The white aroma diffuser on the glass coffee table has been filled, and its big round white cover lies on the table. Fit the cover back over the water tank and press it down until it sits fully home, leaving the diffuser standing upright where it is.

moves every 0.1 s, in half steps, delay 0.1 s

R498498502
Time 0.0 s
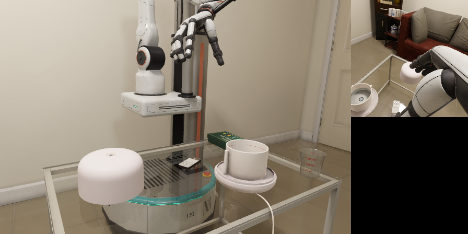C513 R526498459518592464424490436136t521485675i530648677m506649678r482650673l460647646e464408573

Rt500498500i500503499m500501500
Rt500488495i500515492m500508495r500504498l500501499
Rt499477488i500525484m500520487r500509494l499508495
Rt500469479i500529477m500531478r500522485l498519485
Rt499475481i500523477m500527478r500530476l496530474
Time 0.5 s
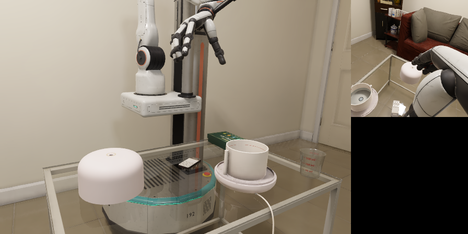C513 R525498459518592464424490436136t521462665i530671664m506668666r482659666l460654642e464408573

Rt498485485m500513485r500522481
Rt500495493i500506492m500507491r500510489
Rt501498496r500506493l499506493
Ri500499501m500501500r500502498l500502497
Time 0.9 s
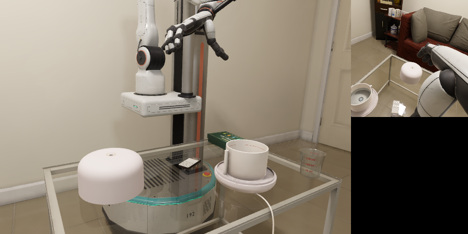C513 R525498460518592464424490436136t521448650i530684648m505684649r482682647l457676621e464408573

R489504495502502496500t501505503i500495505m500495505r500499502l501500500
R473512487507504493500t500506504i500496502m500497501
R456522478509504489500t500502501i500498502m500498502r500498502l500499501
R443526473512506485500t500504503i500498502m500499501r500499501l500499501
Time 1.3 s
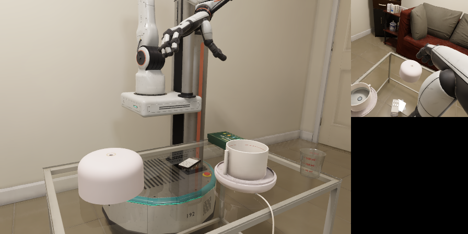C513 R521501457522592468422497438136t521453653i530680651m505681651r482681648l457676621e465408574

R433530469513508479500t500510507i500494505m500496503
R426534466511510475500t500501501i500501500m500501500
R422538466509510475500t500498498i500501500m500500501
R423538468505510474500
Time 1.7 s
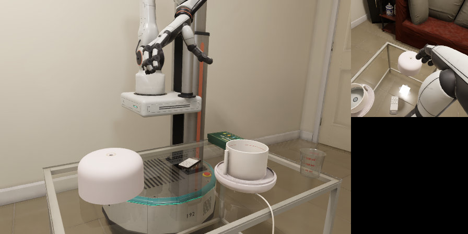C513 R507508450537589476420518443136t521456655i530679653m505681653r482680649l458673624e467408576

R425536470499510474500
R427534473495512475500
R431534473491514479500
R433534473488514482500
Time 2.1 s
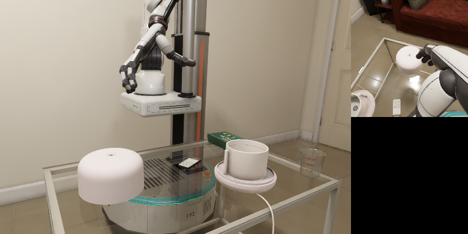C513 R493516442553580471421533448136t521454653i530679653m505680654r482680649l458673624e470408573

R433536475486514484500
R434534478484516486500
R434534478481516490500
R434532478480518495500
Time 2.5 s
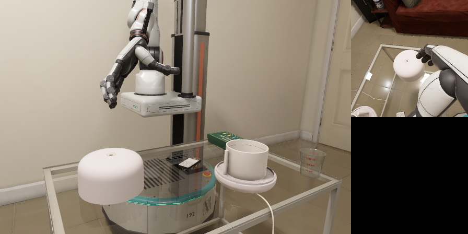C513 R480523436558569457420536452136t521454653i530679653m505680654r482680649l458673624e471408566

R432534477482518500500
R430536477484518502500
R429538473483518506500
R431542469484518512500
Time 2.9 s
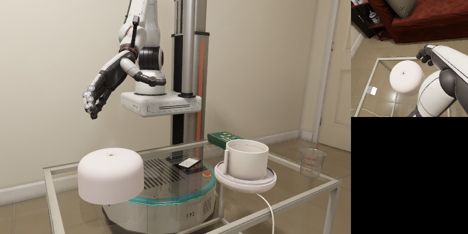C513 R467530429551563442415530457136t521454653i530679653m505680654r482680649l458673624e470409555

R442550464488518517500
R452556462492516519500
R469560460495514522500
R485562460497510522500
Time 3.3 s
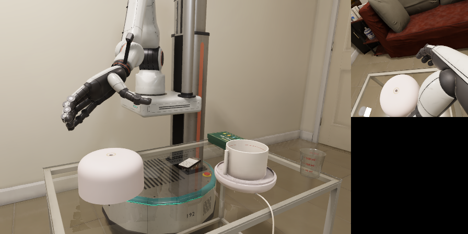C513 R456542420537565434408516464136t521454653i530679653m505680654r482680649l458673624e468413536

R499556464497506520500
R506546470498504516500
R508526483499504510500
R505510495
